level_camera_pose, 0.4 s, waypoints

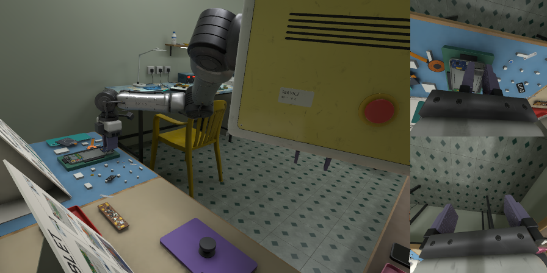R 434 402 844, 0 100 0, 92 0 -40, 94. L -327 411 881, 0 100 0, 72 0 -69, 19. Base. Camera 1310, 3 37 93, 100 -9 0
R608600461500600500592500460094 L418603470500600500572500431019 B500500500

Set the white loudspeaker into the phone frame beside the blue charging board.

L419606470500600499572500430016
